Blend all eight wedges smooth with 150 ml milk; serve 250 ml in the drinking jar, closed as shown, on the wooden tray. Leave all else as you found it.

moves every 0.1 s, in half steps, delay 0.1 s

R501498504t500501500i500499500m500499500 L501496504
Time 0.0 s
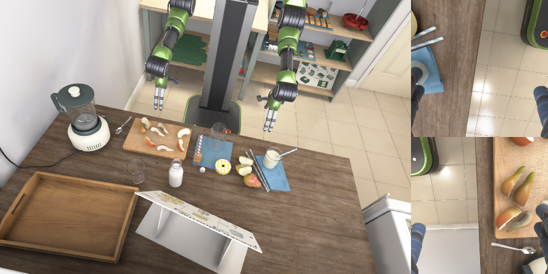C551 R473718474500600500489500401126t500425646i512574647m488574647e491632536 L601718455500600500511500599126t500575645i512426647m488426647e608626516

R501498498496494499500t500509500i500491500m500491500 L487498504498498509500
R499498490490482494500t500512500i500488500m500488500 L466498503497494519500
R498494480483466490500t500511499i500489499m500489499 L433498506494488537500
R497488474478450488500t500510499i500490499m500490499 L401494511490482555500
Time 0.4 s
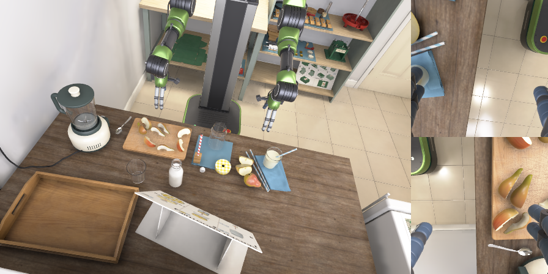C551 R473718472502600496496496400108t500437646i512562647m488562647e491633537 L597718455492600499509502600126t500575645i512426647m488426647e609628517

R498476471475436486500t500511500i500489500m500489500 L376488518488478570500
R501464473473426487500t500512500i500488500m500488500 L360476527487478580500
R502450479477422486500t500512500i500488500m500488500 L353464537486480585500
R505438482480418487500t500512500i500488500m500488500 L349454547485482585500
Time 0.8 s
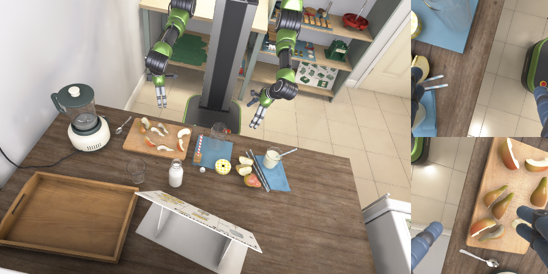C551 R473714467514598486531482407080t500451645i512548647m488548647e492636541 L576716457456589490495509599126t500575645i512426647m488426647e610637528

R507426490483416490500t500506500i500495500m500495500 L351446554482482584500
R511414495483416492500t500520498i500485499m500485499 L353438560482480582500
R513406503486416496500t500506500i500495500m500495500 L356432565480480578500
R515396508487414497500t500518496i500485498m500485498 L360426571481478574500
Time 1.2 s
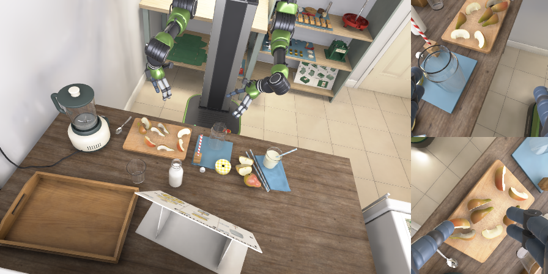C551 R475701466525596486567472431052t500467645i512535646m488535646e494640546 L552707465425562476480513597126t500575645i512426647m488426647e610647544

R518390514490414501500t500492501i500505501m500505501 L365422573482476569500
R521384517490414503500 L368418577483476567500
R522382521491414505500 L371414580486474562500
R523380523490414507500 L374412583488474560500
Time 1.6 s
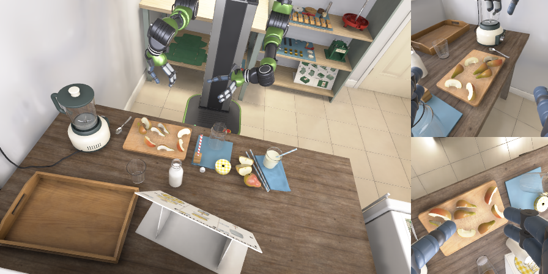C551 R478684468529595493590470470062t500460646i512539647m488539647e496642549 L530694475413531462464513592126t500575645i512426647m488426647e609653561

R525380524490414509500 L382412583492474554500
R528378525489416513500 L394418582495476547500
R530378527490416515500 L414430570498478538500
R531378531488416518500 L435444556500482529500
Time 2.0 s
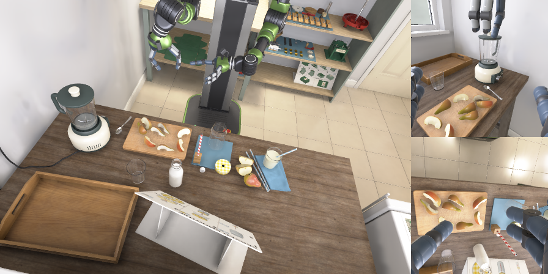C551 R481665471525597500596475515064t500459646i512540647m488540647e498644551 L513681487414507449449505586126t500575645i512426647m488426647e610655574

R534380532489416520500 L457462539
R534382532489418522500
R534386532490422524500
R531394531491426526500
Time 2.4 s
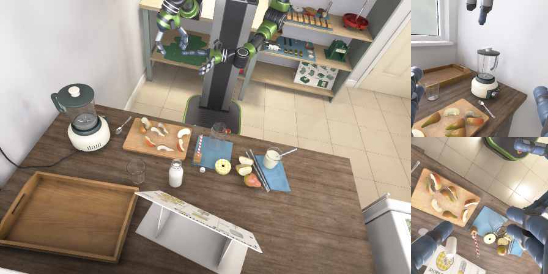C551 R486647476513599503582488556064t500459646i512540647m488540647e501644551 L507676491417501445445500583126t500575645i512426647m488426647e611655577

R528410527490436524500
R523428523493450519500
R515452517496466514500
hold
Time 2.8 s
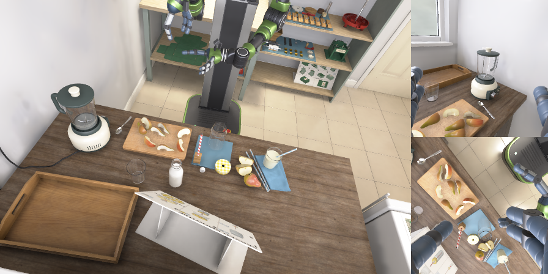C551 R490635479501600500562499578064t500459646i512540647m488540647e504643550 L507676491416500445445500584126t500575645i512426647m488426647e611655577

R504488505
hold
hold
hold
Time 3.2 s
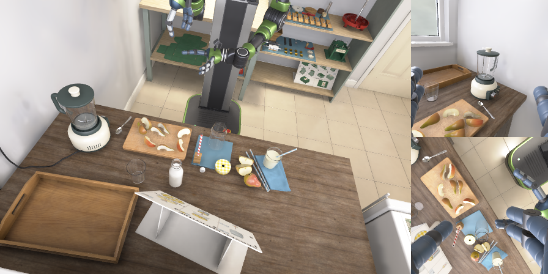C551 R490633480500600500559500580064t500459646i512540647m488540647e504643550 L507676491416500445445500584126t500575645i512426647m488426647e611655577

L501498504
hold
R503496503 L502496506
L502496506
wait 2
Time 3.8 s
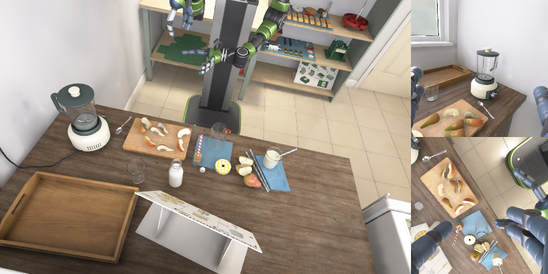C551 R490633480500600500559500580064t500459646i512540647m488540647e504643550 L507676492416500445445500584126t500575645i512426647m488426647e611655577

R501498504
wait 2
B501498500
B505493499
B512485499
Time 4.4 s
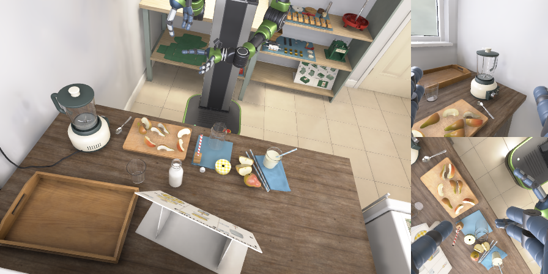C551 R490633480500600500559500580064t500459646i512540647m488540647e504643549 L507675492416500445445500584126t500575645i512426647m488426647e611655577

B518477498
L491502496500500500500 B524469498
B529462497
B534456497
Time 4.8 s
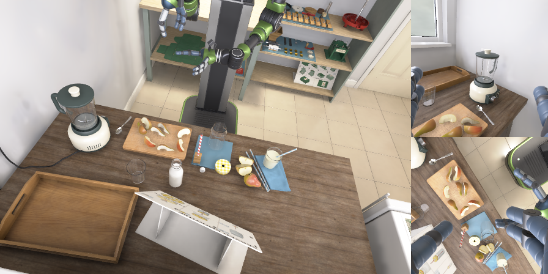C551 R481633475500600500560500580064t500459646i512540647m488540647e494643544 L498675487416500446446500584126t500575645i512426647m488426647e601655571

B537452496
B540448496
B542445496
B543444496
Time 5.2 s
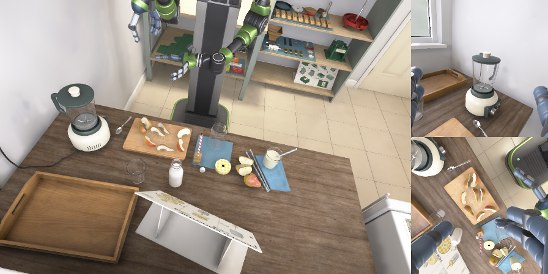C551 R454633461500600500561500579064t500459646i512540647m488540647e466643528 L471675472415500447447500585126t500575645i512426647m488426647e573655554

B543444495
B543444495
B541446496
B539450497
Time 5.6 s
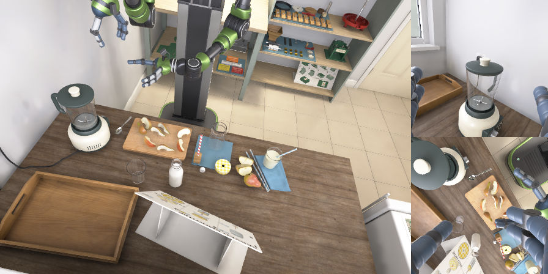C551 R430633449500600500562500579064t500459646i512540647m488540647e446643518 L447675460415500448448500585126t500575645i512426647m488426647e554655543

B535454497
B531459497
B526466497
B521473497
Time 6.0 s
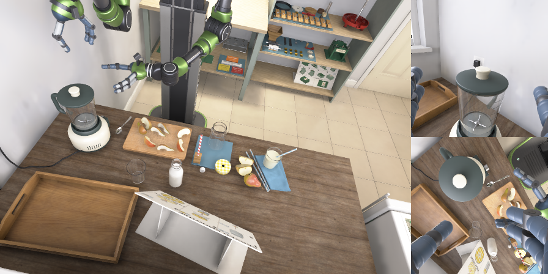C551 R404633436500600500563500578064t500459646i512540647m488540647e420643505 L422676448414500448448500586126t500575645i512426647m488426647e528655528

B515481498
B509489499
hold
hold
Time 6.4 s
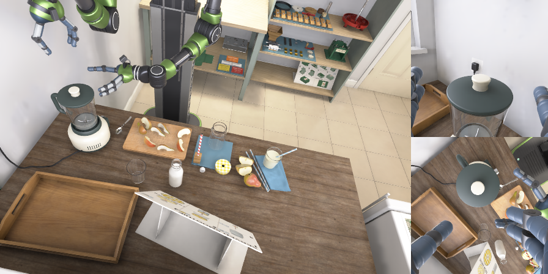C551 R396633432500600500563500578064t500459646i512540647m488540647e414643501 L413676443414500449449500586126t500575645i512426647m488426647e522655525

hold
hold
hold
hold
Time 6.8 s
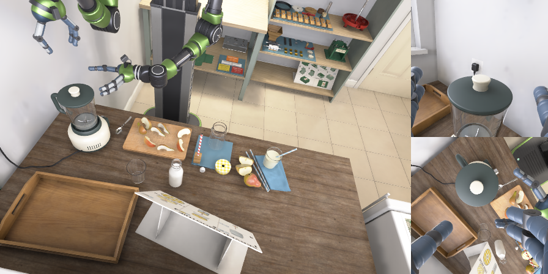C551 R397633433500600500563500578064t500459646i512540647m488540647e414643502 L415675444414500449449500586126t500575645i512426647m488426647e522655524

hold
hold
hold
L503498503
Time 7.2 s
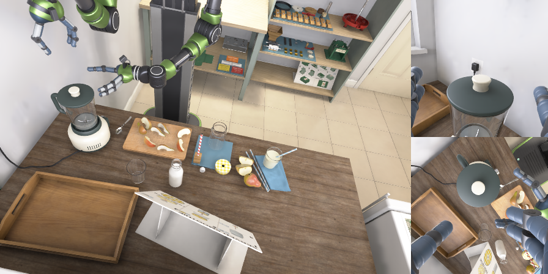C551 R396633432500600500563500578064t500459646i512540647m488540647e414643502 L414675444414500449449500586126t500575645i512426647m488426647e522655524

R503504503 L503504501
R501516502e499516498 L500516500e497516497
R500532500e499532498 L500532500e499534498
R501548502e499548498 L501548502e499550498
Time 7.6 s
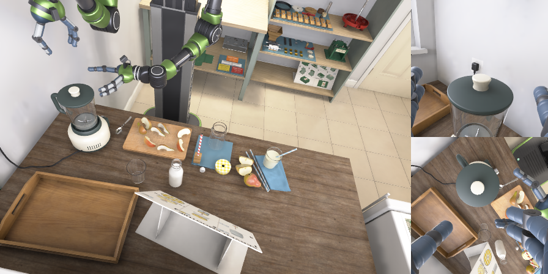C551 R397634433500600500563500578064t500459646i512540647m488540647e414644502 L414676444414500449449500586126t500575645i512426647m488426647e522656524

R501562502e499558504 L501562502e497556497
R501566502e500560506 L501566504e497558497
R501564504e499560504 L501562504e497558497
R501558504e500558500 L501558504e499558498
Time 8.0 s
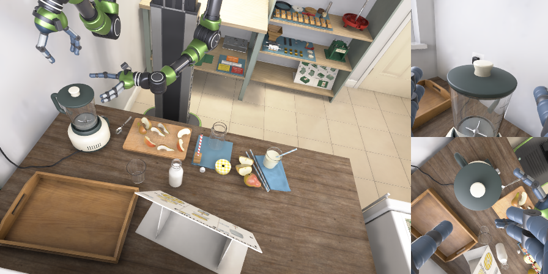C551 R397644432500600500563500578064t500459646i512540647m488540647e414654503 L414686444414500449449500586126t500575645i512426647m488426647e522666524

R501556504e499558498 L501556502e499558498
R501558502e500558500 L501560502e499558498
R503558501e500558500 L501558502e499558498
R503558501e500558500 L503558501e499558498
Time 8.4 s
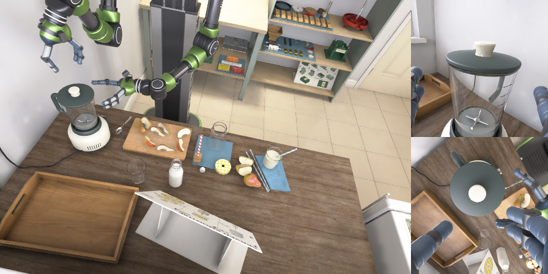C551 R397653433500600500563500578064t500459646i512540647m488540647e414663503 L414695444414500449449500586126t500575645i512426647m488426647e522675524

R503556501e499558498 L503556501e499558498
R501554502e499558498 L503554501e499558498
R501554502e499556496 L501554502e499558498
R501548504e499554492 L501548502e500558500
